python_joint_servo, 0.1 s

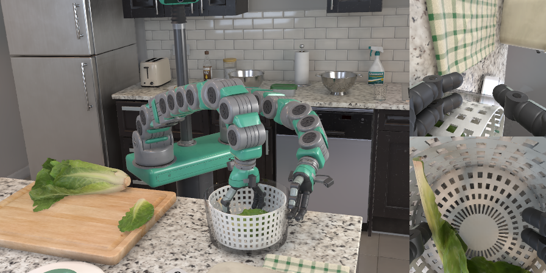R joints 6 22 -1 3 0 37 -95, 770 -282 77, -12 0 -99, 0 100 0, 89, tips 0 -54 146, 12 52 147, -12 52 147. L joints -44 25 20 5 52 18 102, 912 -214 116, 48 -76 -44, 23 -37 90, 29, tips 0 24 146, 12 -23 147, -12 -23 147. Camera 1831 -1031 726, -82 49 -31, 53 85 -5
right.servo_j([0.111, 0.390, -0.015, 0.045, -0.003, 0.638, -1.651])
right.gripper.move(0.089)
right.move_thumb(0.000, -0.054, 0.146)
right.move_index(0.012, 0.052, 0.147)
right.move_middle(-0.012, 0.052, 0.147)
left.servo_j([-0.768, 0.433, 0.354, 0.079, 0.905, 0.312, 1.786])
left.gripper.move(0.029)
left.move_thumb(0.000, 0.024, 0.146)
left.move_index(0.012, -0.023, 0.147)
left.move_middle(-0.012, -0.023, 0.147)

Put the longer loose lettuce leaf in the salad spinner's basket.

right.servo_j([0.110, 0.397, -0.015, 0.032, -0.003, 0.647, -1.650])
right.move_thumb(0.000, -0.054, 0.145)
right.move_middle(-0.012, 0.052, 0.146)
left.move_index(0.012, -0.023, 0.146)
left.move_middle(-0.012, -0.022, 0.147)
